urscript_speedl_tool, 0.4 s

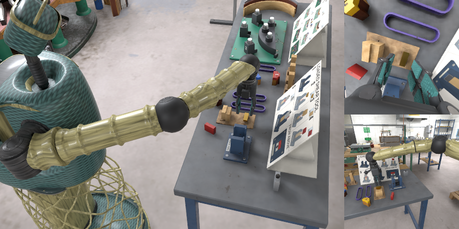R 232 1147 1171, -2 100 -8, 96 0 -30, 46. Camera 1230, -6 70 71, 100 8 0

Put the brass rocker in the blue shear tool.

speedl(in_tool([0.004, 0.011, 0.055, 0.00, 0.00, 0.00]), a=5)
rq_move(151)
